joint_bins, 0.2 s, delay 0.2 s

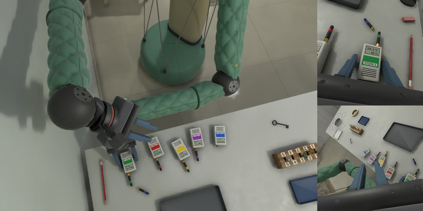R joints 78 -17 -56 52 94 -88 149, 773 467 367, -38 59 -72, 93 22 -31, 22. L joints 33 33 -34 94 -2 -100 -100, 868 419 19, 37 61 -70, 86 -51 0, 60. Torso joints 648. Camera 845 559 923, -25 -21 -95, -65 76 0

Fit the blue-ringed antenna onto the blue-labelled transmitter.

123 128 130 132 126 130 72 51 134 127 132 126 130 118 129 52 128
